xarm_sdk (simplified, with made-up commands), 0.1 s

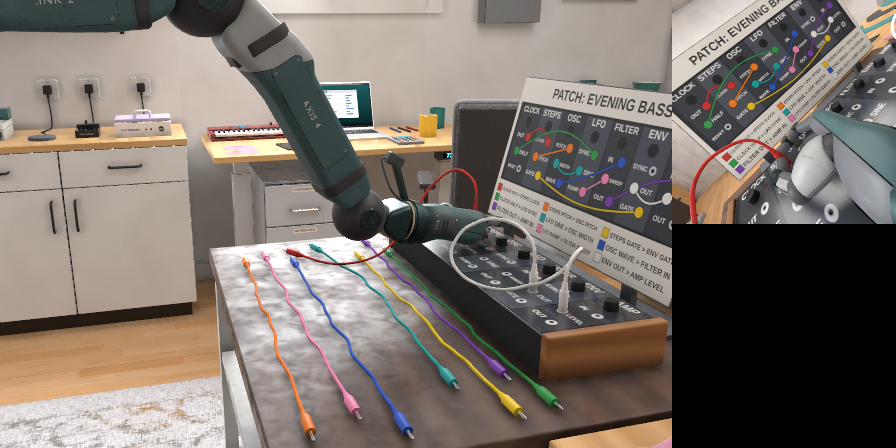R 817 -160 892, 89 39 -22, 37 -92 -14, 0, tips 18 36 106, 21 55 108, 7 46 62. Camera -11 -821 1188, 61 75 -28, 77 -63 -1
arm.set_servo_cartesian([817.5, -160.3, 892.5, -148.0, -75.0, -9.3])
arm.set_gripper_position(0)
arm.move_thumb(17.9, 36.4, 105.7)
arm.move_index(21.3, 54.8, 108.4)
arm.move_middle(6.6, 45.7, 62.5)

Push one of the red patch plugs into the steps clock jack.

arm.set_servo_cartesian([814.0, -161.2, 889.4, -154.0, -74.3, -3.2])
arm.set_gripper_position(3)
arm.move_thumb(19.8, 53.4, 95.1)
arm.move_index(22.3, 39.4, 98.0)
arm.move_middle(6.6, 45.6, 61.7)
